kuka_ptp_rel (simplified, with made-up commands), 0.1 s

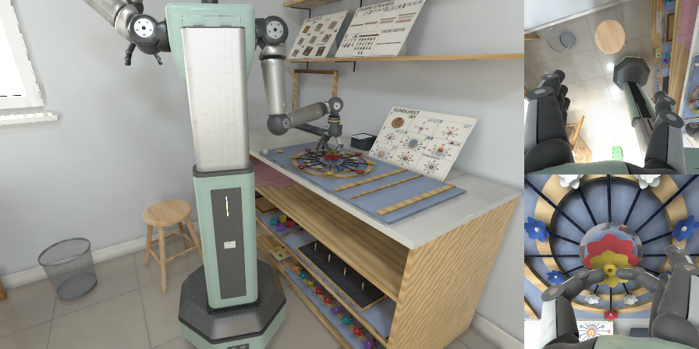R joints -14 -3 60 111 43 -105 -123, 133 -560 876, -1 0 -100, 93 37 -1, 13, tips 0 -17 129, 23 82 143, 0 13 131, -23 83 143. L joints 161 52 -139 121 -84 39 -127, 411 330 1315, 0 0 -100, 0 -100 0, 126, tips 0 76 145, 23 -74 147, 0 -74 147, -23 -74 147. Torso joints 889. Base. Camera -1118 34 1308, 91 -17 -38, -19 -98 -2

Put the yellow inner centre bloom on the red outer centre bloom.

R: PTP_REL {A1 0.09, A2 0.31, A3 0.04, A4 -0.38, A5 0.25, A6 0.00, A7 0.71}
R: GRIP(0.0)
